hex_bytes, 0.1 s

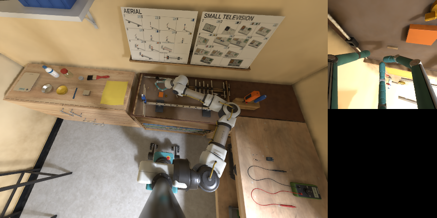R -68 867 574, -67 66 35, -57 -14 -81, 25, tips 0 -40 199, 7 4 199, -8 4 199. Base. Camera 934, 0 93 36, 100 0 0

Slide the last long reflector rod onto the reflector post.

7D07178707BB7CA7B7DAD800800800800800800800800800800800800
